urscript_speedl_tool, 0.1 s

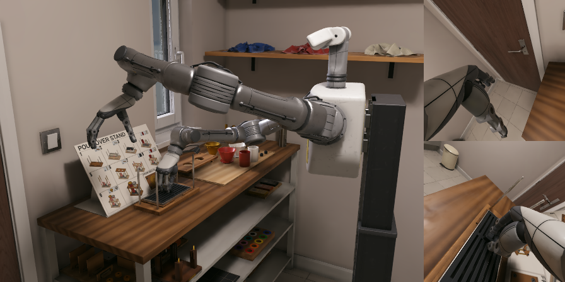R -190 652 1572, -9 100 4, -49 -1 -87, 6, tips 16 37 134, 26 59 135, 6 59 135, -11 47 60. L -303 335 1192, 0 100 0, 90 -1 43, 104, tips 9 10 133, 25 -112 135, 7 -113 135, -11 -113 131. Base. Camera 1564, 0 27 96, 100 1 0

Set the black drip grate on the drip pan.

speedl(in_tool([0.000, 0.000, 0.000, 0.00, 0.00, 0.00]), a=5) # right
rq_move(230) # right
set_thumb([-0.005, -0.022, 0.003]) # right
set_index([0.000, 0.028, -0.001]) # right
set_middle([0.000, 0.024, -0.001]) # right
set_ring([0.000, 0.000, 0.000]) # right
speedl(in_tool([0.000, 0.000, 0.000, 0.00, 0.00, 0.00]), a=5) # left
rq_move(0) # left
set_thumb([0.000, 0.000, 0.000]) # left
set_index([0.000, 0.000, 0.000]) # left
set_middle([0.000, 0.000, 0.000]) # left
set_ring([0.000, 0.000, 0.000]) # left
set_base([0.000, 0.000, 0.00])
